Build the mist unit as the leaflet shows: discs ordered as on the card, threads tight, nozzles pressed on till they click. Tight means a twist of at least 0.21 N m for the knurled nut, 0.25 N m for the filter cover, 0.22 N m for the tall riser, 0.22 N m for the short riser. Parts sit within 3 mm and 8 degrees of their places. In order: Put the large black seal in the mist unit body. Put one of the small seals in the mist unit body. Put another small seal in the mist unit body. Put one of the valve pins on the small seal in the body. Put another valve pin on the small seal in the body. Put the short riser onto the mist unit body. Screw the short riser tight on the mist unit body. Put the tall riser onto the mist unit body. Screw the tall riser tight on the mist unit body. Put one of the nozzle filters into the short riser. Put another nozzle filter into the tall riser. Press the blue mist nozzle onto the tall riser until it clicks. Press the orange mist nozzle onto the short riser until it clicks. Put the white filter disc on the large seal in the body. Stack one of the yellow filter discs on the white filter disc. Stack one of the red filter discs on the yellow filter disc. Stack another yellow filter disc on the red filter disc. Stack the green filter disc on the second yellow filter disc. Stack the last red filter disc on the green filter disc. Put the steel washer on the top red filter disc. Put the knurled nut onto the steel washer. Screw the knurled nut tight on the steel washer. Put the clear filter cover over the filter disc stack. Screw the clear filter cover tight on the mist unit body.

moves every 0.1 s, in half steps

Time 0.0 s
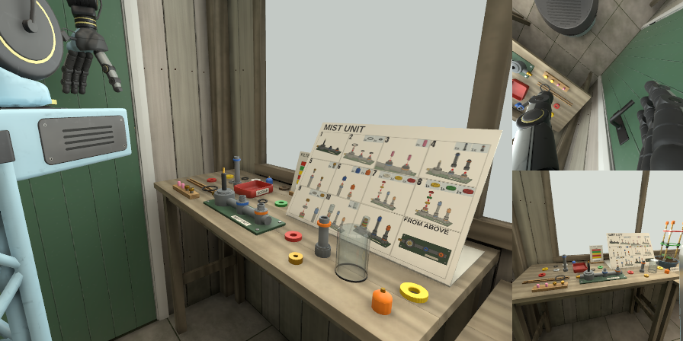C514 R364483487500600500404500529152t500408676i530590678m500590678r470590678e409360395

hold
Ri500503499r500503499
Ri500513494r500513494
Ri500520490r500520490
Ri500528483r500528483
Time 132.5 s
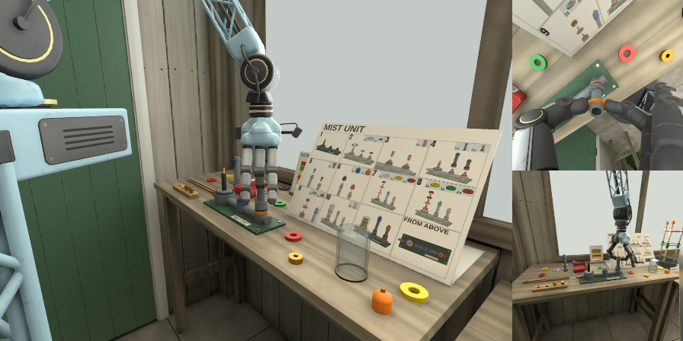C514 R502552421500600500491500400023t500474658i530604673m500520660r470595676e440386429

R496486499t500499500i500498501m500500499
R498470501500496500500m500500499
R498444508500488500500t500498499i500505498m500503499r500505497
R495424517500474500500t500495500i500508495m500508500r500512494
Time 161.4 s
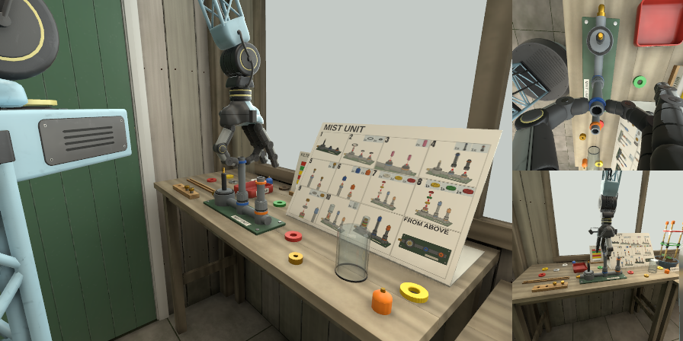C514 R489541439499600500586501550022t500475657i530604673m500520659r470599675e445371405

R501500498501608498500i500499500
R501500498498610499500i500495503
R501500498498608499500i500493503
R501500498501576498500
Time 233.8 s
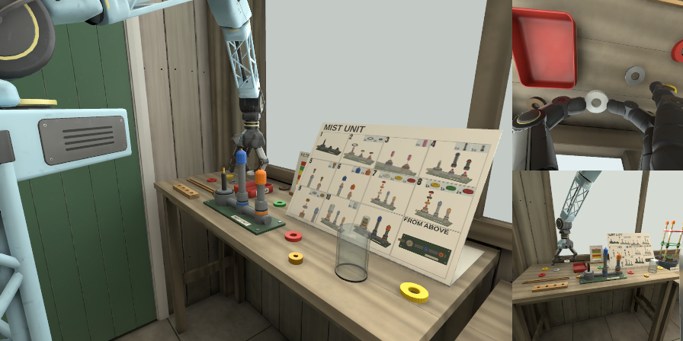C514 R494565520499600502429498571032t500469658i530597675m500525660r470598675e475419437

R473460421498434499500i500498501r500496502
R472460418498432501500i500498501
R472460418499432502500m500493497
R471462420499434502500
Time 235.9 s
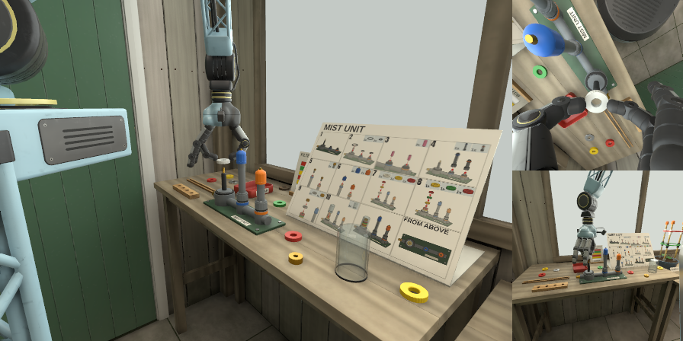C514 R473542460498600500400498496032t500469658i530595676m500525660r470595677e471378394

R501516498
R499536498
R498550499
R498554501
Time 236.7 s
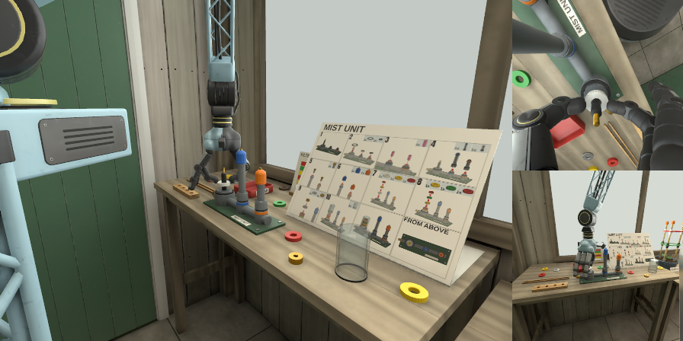C514 R473561460498600500400498496032t500469658i530595676m500525660r470595677e476389407

R501526498
R500516500
R500508500
hold
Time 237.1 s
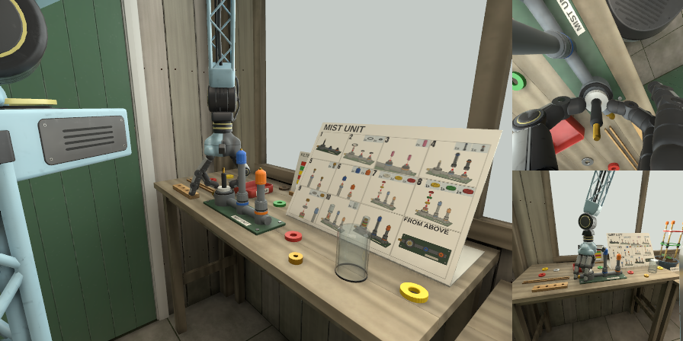C514 R473564460498600500400498496032t500470658i530595676m500525660r470595677e476391410

hold
Rt500503499m500494498
Rt500501499m500498499
Rt500499500m500501500
hold
Rt500499500m500502500
Rt500497500i500511494m500505500r500511494
Rt500494500i500517491m500508500r500517491
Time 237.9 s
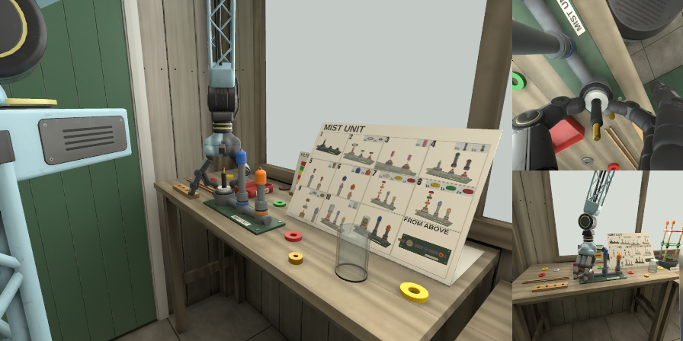C514 R473564460498600500400498496037t500468658i530599674m500528661r470600674e476391410

Rt500495500i500517490r500517490
Rt500497500i500516489r500516489
Ri500514489r500512491
Rr500511491
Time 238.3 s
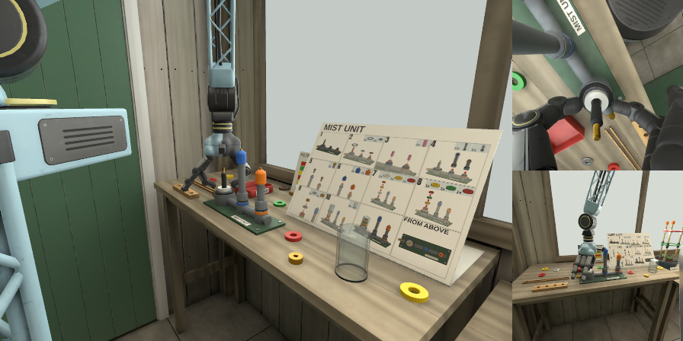C514 R473564460498600500400498496046t500464658i530619661m500533661r470619662e476391410

Ri500507495
R500498500
R500486500r500502498
R500470500
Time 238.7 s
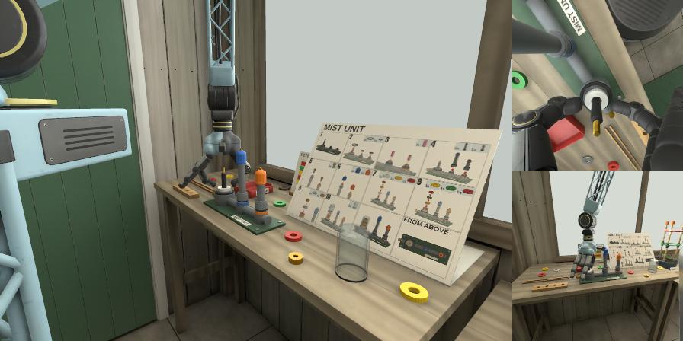C514 R473562460498600500400498496046t500464658i530625657m500534661r470624657e476390409

R500444500
R500420500
R500398500i500500499
R500384500
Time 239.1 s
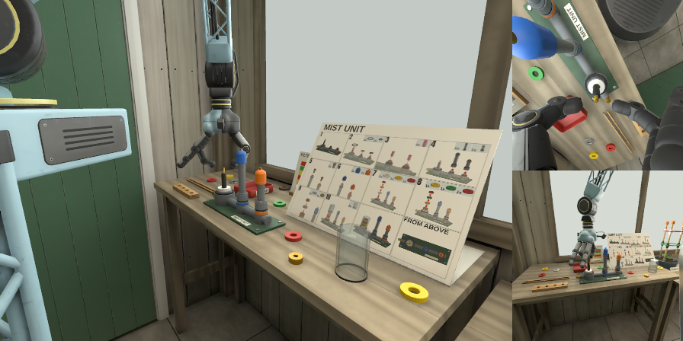C514 R473543460499600500400499496046t500464658i530623659m500534661r470624657e472381398

R502376501i500501499
R502376499
R511384490i500503497
R523400475i500504496
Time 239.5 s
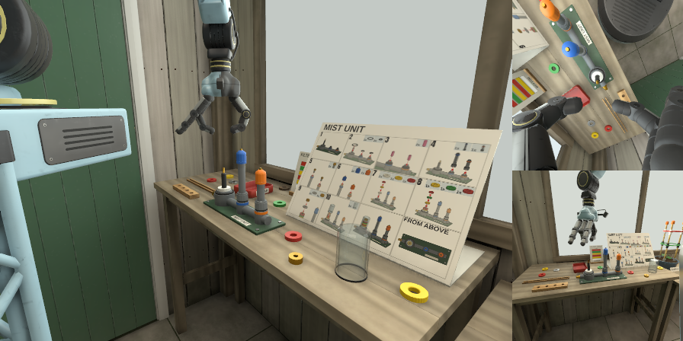C514 R474518458499600500400499496046t500464658i530621660m500534661r470624657e462368380

R547450446499502502500
R567500418499512502500i500503497
R578528407498544501500
R578530407498578499500
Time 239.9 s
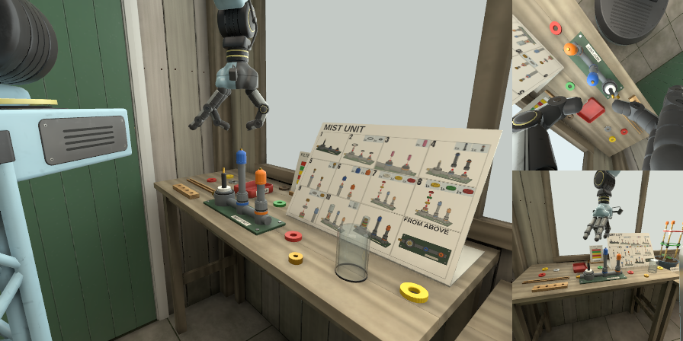C514 R488517441498600500402498519046t500464658i530620661m500534661r470625657e460364369

R571530409498596499500i500503497
R571528411500600500500
R570526415498600499500i500503497
R565524420498602499500i500503497
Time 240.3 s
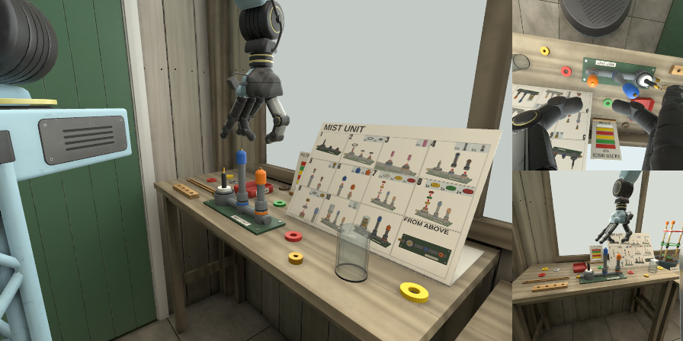C514 R504523422498600502442497582046t500464658i530618662m500534661r470625657e460363366

R561524425499602498500i500503497
R561524425499600498500i500503497
R559524427498600499500i500503497
R555522434498594499500e518510503
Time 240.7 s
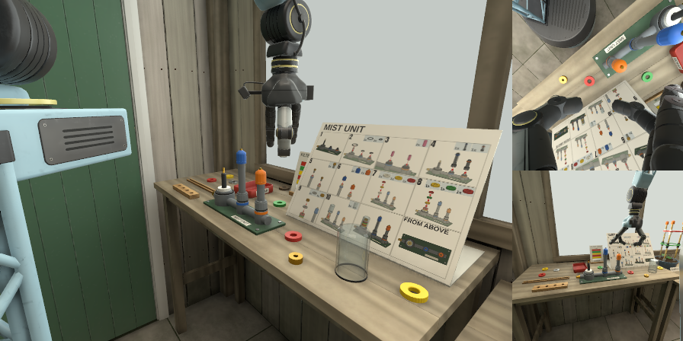C514 R517529406499600503516498599046t500464658i530616665m500534661r470625657e463365366

R534512459498558499500i500505496e512508501
R510504486i500506495e501502502
R498500499499500498500e497498503
Ri500505496
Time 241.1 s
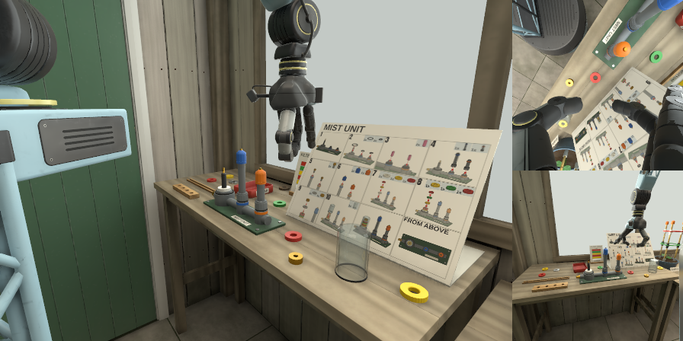C514 R519530403500600502532498595046t500464658i530619662m500534661r470625657e465366366

Ri500505496
R505500497500506500500i500505496
R524508473498542499500i500503497
R546518444498580499500
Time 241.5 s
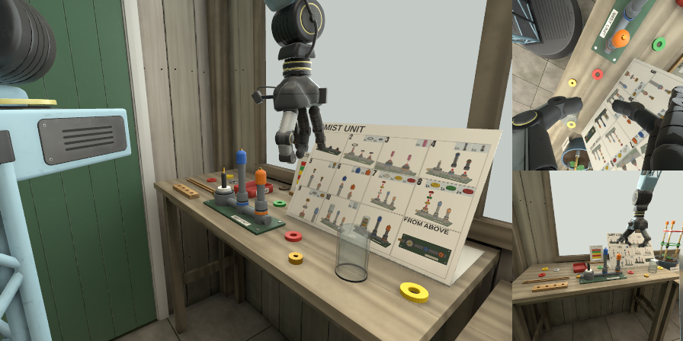C514 R523531399501600501552498586046t500464658i530623658m500534661r470625657e465366367

R557524432500598500500
R558524428500602500500i500501499
R558522428498602499500
R558524428498600499500
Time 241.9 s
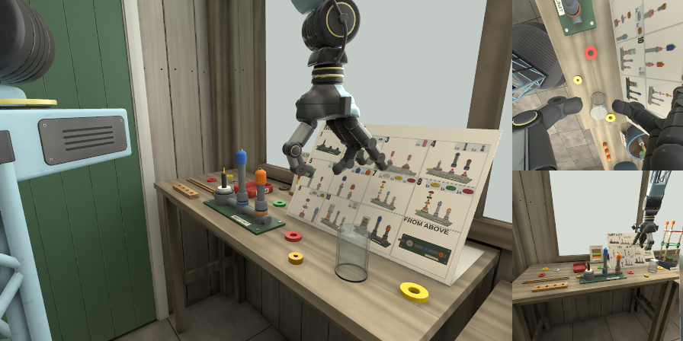C514 R536536383501600501597499525046t500464658i530624657m500534661r470625657e472370370

R561524427498600499500
R561524425498602499500
R562526423499600498500
R564528422499600498500
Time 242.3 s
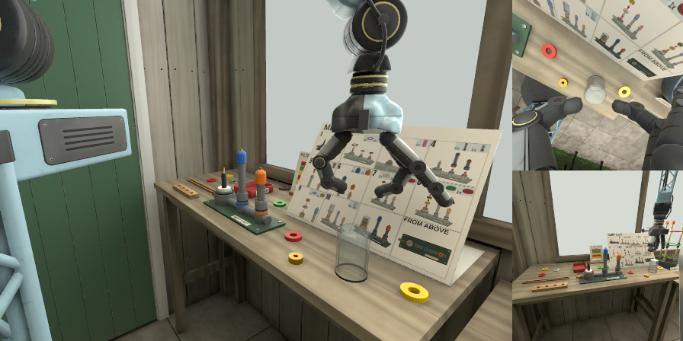C514 R549542367501600500587499450046t500464658i530624657m500534661r470625657e481377373

R568528416499600498500
R569532417498598499500e558552507
R558550428498586499500
R543570445499570498500
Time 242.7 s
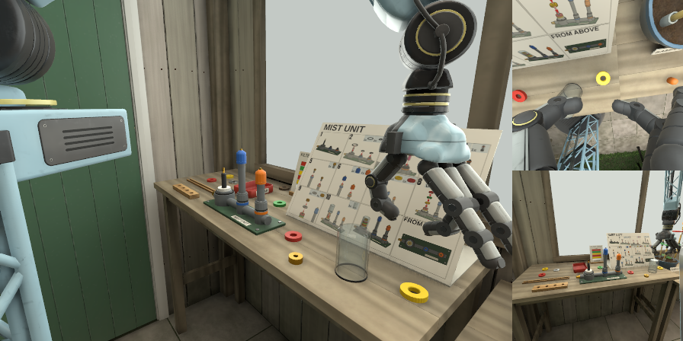C514 R563551350499600499535500406046t500464658i530624657m500534661r470625657e494389375

R522578471499540498500
R504576491
R498566501499500498500
R499554502
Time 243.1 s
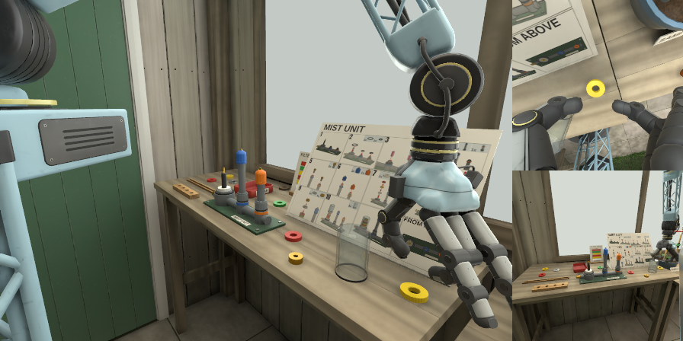C514 R564566348500600499523499403046t500464658i530624657m500534661r470625657e505401375

R499536502
R498522501
R498510501
hold
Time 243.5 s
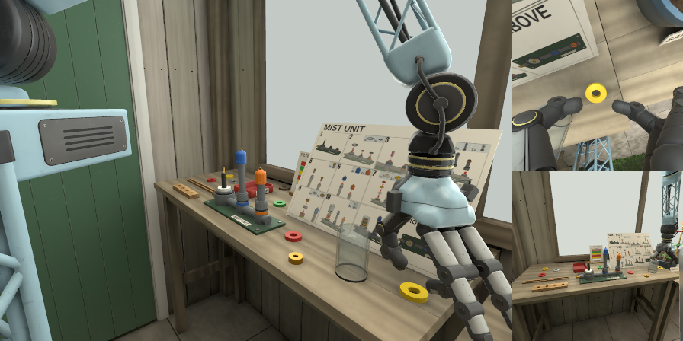C514 R565571348500600499524499403046t500464658i530624657m500534661r470625657e508405374

hold
hold
hold
R501514502
R505528505
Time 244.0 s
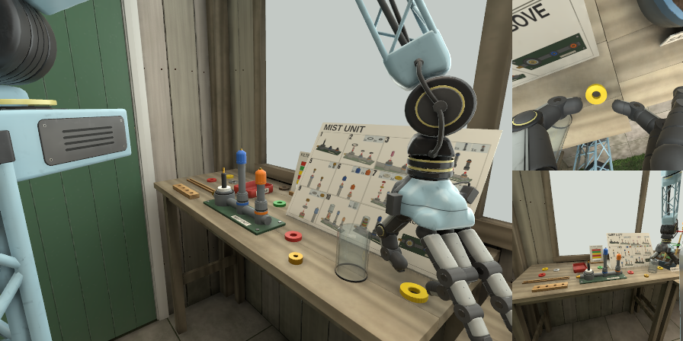C514 R565573348500600499524499403046t500464658i530624657m500534661r470625657e508405374

R505534503
R502530501
R500522500
R500514500
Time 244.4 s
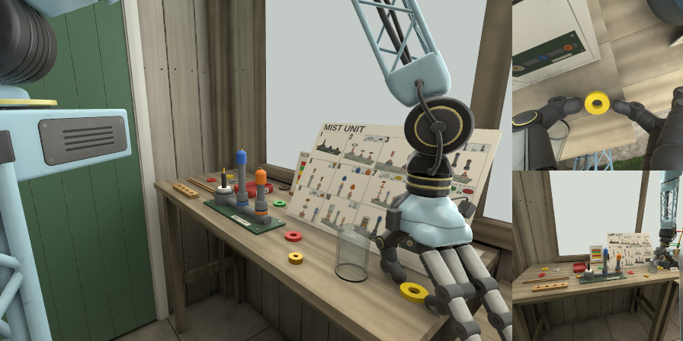C514 R565579348500600499524499403046t500464658i530624657m500534660r470625657e512410374

R500506500
hold
R500504500
Rt500501500
R500502500m500498500
R500494500t500504500m500495500
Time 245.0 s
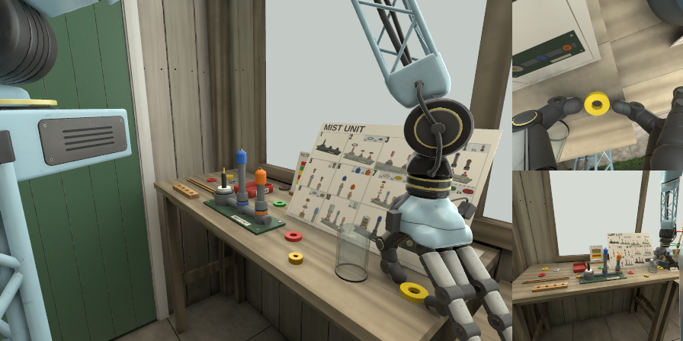C514 R565579348500600499524499403045t500464658i530624657m500533660r470625657e512410373

R500488500
R500488500m500495500
Rt500505500m500495500
Rt500505500m500495500
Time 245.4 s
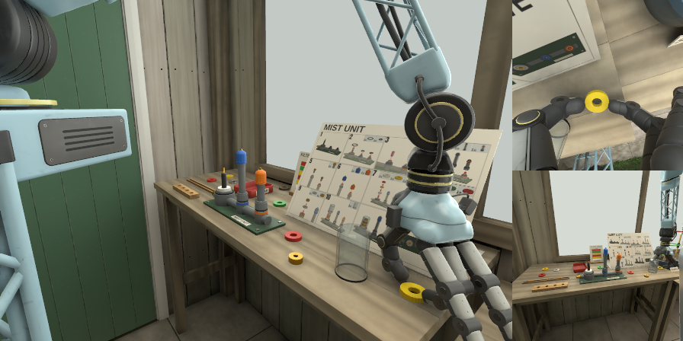C514 R565577348500600499524499403034t500469658i530624657m500526660r470625657e511409374

Rm500495500
Rt500499500m500499500
Rt500501499i500498502m500495498r500498502
Rt500503498i500493506m500493496r500493506
Rr500493506
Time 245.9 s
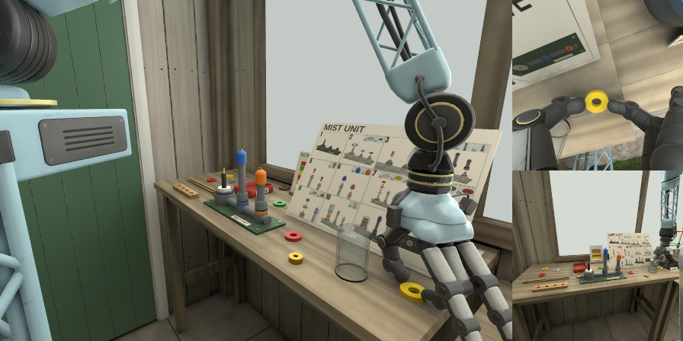C514 R565577348500600499524499403033t500469658i530621660m500526660r470621660e511409374

Rt500505498i500492506m500492497r500492506
Ri500492506r500492506
Ri500492506r500492506
Ri500492505r500492505
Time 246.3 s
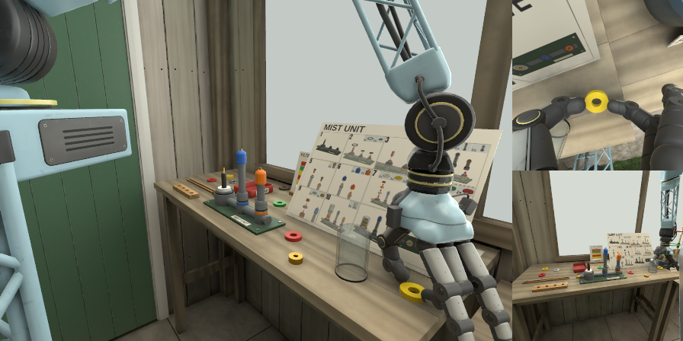C514 R565577348500600499524499403033t500469658i530612667m500526660r470612667e511409374

Ri500492505r500492505
Ri500492505r500492505
Ri500492505r500492505
R500496500t500506498i500492504m500491497r500492504
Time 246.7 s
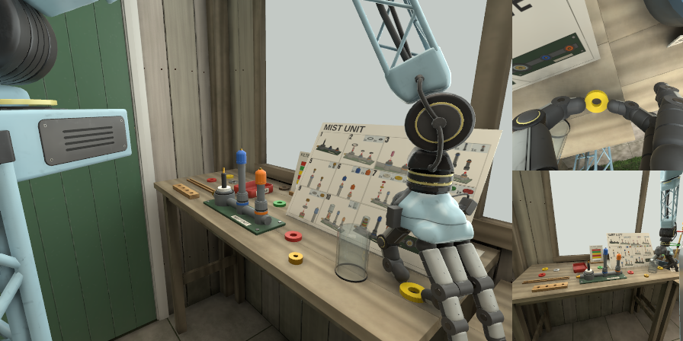C514 R565577348500600499524499403033t500469658i530602673m500526660r470602673e511409374

R500482500i500495502m500491496r500494503
R499464502i500497501r500495502
R497440505i500496501r500496502
R495422511
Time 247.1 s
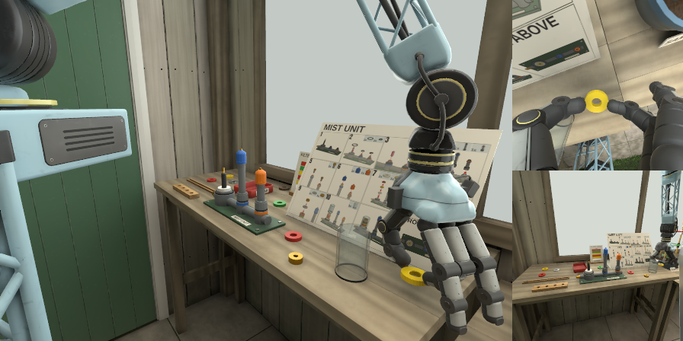C514 R565567349501600499524499403033t500469658i530596676m500525660r470596676e507404375

R490416529
R486422544t500505498m500492497
R481434563
R478448575
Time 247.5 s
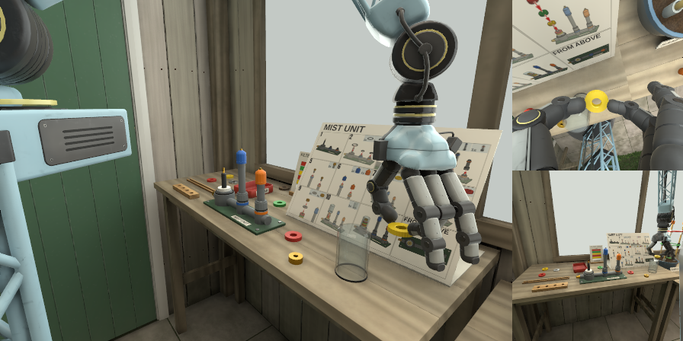C514 R562551360501600499524499403033t500469658i530594676m500525661r470595676e495393382

R476462583
R473470586m500493497
R473474588499498502500
R473474588500494500500
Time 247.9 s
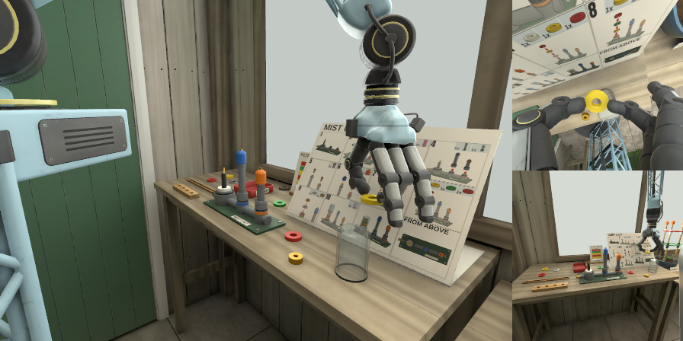C514 R556545379501600499525499403033t500469658i530594676m500525661r470595676e485387392

R473478588500486500500
R473478588500478500500
R471476587499474502500
R467478586499472502500
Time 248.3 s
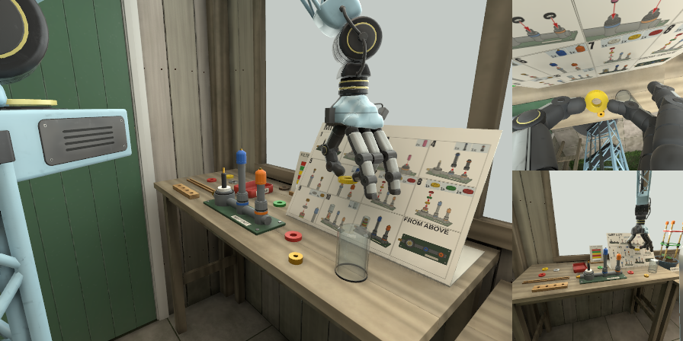C514 R550540398501600498540498408033t500469658i530594676m500525661r470595676e475384400

R463480585500470500500
R459482584502468501500
R454482581502468501500
R450486580502468501500
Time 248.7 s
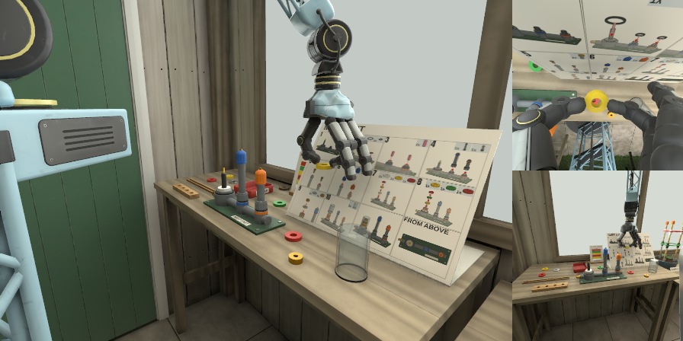C514 R540536416501600499561498421033t500469658i530594676m500525661r470595676e466380404

R446488579499466502500
R441490573499466502500
R436492570502466501500
R431494565502466501500
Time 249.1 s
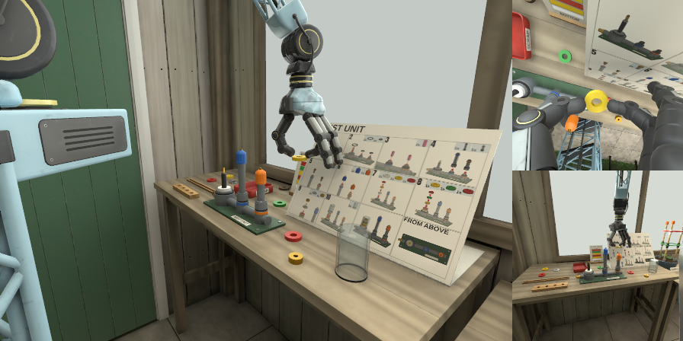C514 R527534432501600499579499439033t500469658i530594676m500525661r470595676e458377406

R426500559500466500500
R425504557500468500500
R418504551499468502500
R416506544501468502500
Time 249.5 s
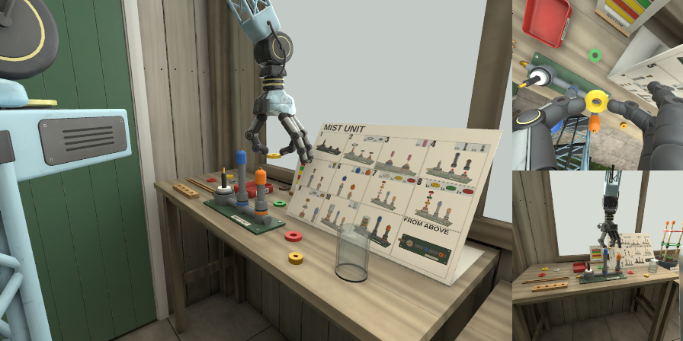C514 R510535443501600499592498461033t500469658i530594676m500525661r470595676e449375409

R415510542502470501500
R415510540500472500500
R413510539499474502500e469494506
R414512537499476502500e471494507
